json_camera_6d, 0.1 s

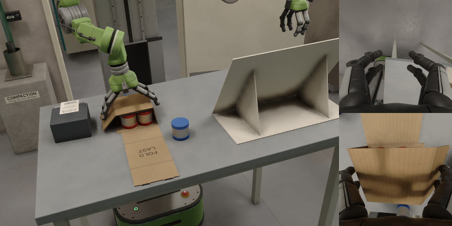R -132 -11 1181, 18 83 53, -95 28 -12, 126, tips 18 -91 136, 18 96 133, -18 95 133, -18 -91 136. L 535 -357 1470, 7 85 52, 38 45 -81, 57, tips 19 36 146, 18 -36 146, -18 -37 146, -18 37 146. Base. Camera 635, -8 -85 -52
{"right": {"position": [-0.132, -0.011, 1.181], "rotation": [0.249, 0.485, -0.838, -0.952, 0.282, -0.119], "gripper": 0.126, "thumb": [0.018, -0.091, 0.136], "index": [0.018, 0.096, 0.133], "middle": [-0.018, 0.095, 0.133], "ring": [-0.018, -0.091, 0.136]}, "left": {"position": [0.535, -0.357, 1.470], "rotation": [0.922, -0.256, 0.290, 0.380, 0.455, -0.805], "gripper": 0.057, "thumb": [0.019, 0.036, 0.146], "index": [0.018, -0.036, 0.146], "middle": [-0.018, -0.037, 0.146], "ring": [-0.018, 0.037, 0.146]}, "base": [0.000, 0.000, 0.000]}

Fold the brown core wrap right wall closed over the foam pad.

{"right": {"position": [-0.128, -0.013, 1.182], "rotation": [0.249, 0.487, -0.837, -0.943, 0.317, -0.096], "gripper": 0.126, "thumb": [0.018, -0.086, 0.140], "index": [0.018, 0.097, 0.132], "middle": [-0.018, 0.096, 0.132], "ring": [-0.018, -0.085, 0.140]}, "left": {"position": [0.535, -0.357, 1.470], "rotation": [0.922, -0.256, 0.291, 0.380, 0.454, -0.806], "gripper": 0.057, "thumb": [0.019, 0.037, 0.146], "index": [0.018, -0.037, 0.146], "middle": [-0.018, -0.038, 0.146], "ring": [-0.018, 0.038, 0.146]}, "base": [0.000, 0.000, 0.000]}
